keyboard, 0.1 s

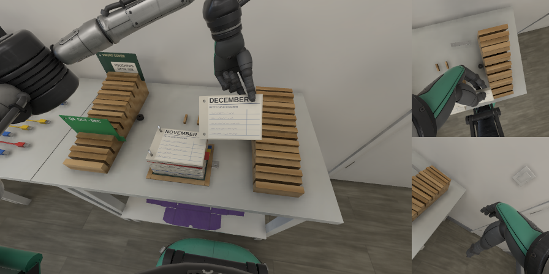R 447 207 202, -1 100 1, 13 -1 99, 96, tips 15 -12 123, 21 106 124, 4 106 125, -13 107 122, -28 104 102. L 99 259 308, 36 61 -71, 0 -76 -65, 2, tips 14 -37 124, 24 -53 125, 6 -55 126, -10 -43 56, -22 -42 51. Base. Head 8 45. Camera 465, -2 80 60, 100 2 0

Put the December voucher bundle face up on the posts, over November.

L> a13 f5 s1 k4 j1 x2
